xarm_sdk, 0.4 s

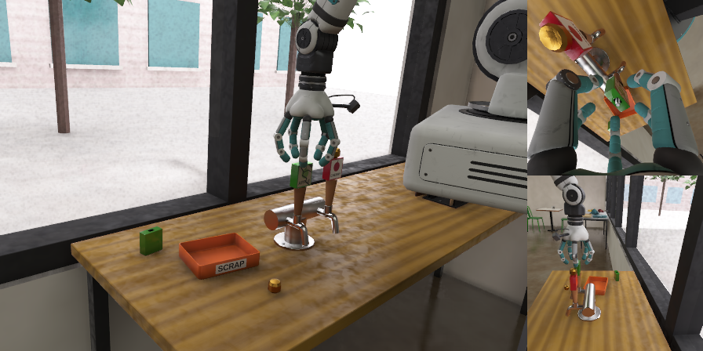R 438 -150 244, -1 1 -100, 31 95 0, 68, tips 0 -42 147, 40 -12 147, 25 34 147, -25 34 147, -40 -13 147. Base. Camera 86 707 464, 45 -85 -28, -87 -48 7
arm.set_servo_cartesian([437.6, -150.3, 243.9, 179.8, -0.4, 162.1])
arm.set_gripper_position(364)
arm.move_thumb(0.0, -41.9, 146.6)
arm.move_index(39.6, -12.5, 146.9)
arm.move_middle(24.6, 33.7, 146.7)
arm.move_ring(-24.8, 33.9, 146.6)
arm.move_little(-40.2, -13.1, 146.8)
base.move(0.0, 0.0, 0.0)

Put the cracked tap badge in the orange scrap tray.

arm.set_servo_cartesian([437.9, -150.0, 221.0, 180.0, -0.2, 162.0])
arm.set_gripper_position(367)
arm.move_thumb(0.0, -41.6, 146.3)
arm.move_index(39.7, -12.5, 146.8)
arm.move_middle(25.1, 33.6, 146.7)
arm.move_ring(-25.1, 34.0, 146.2)
arm.move_little(-40.3, -13.0, 146.7)
base.move(-0.1, -0.2, 0.0)
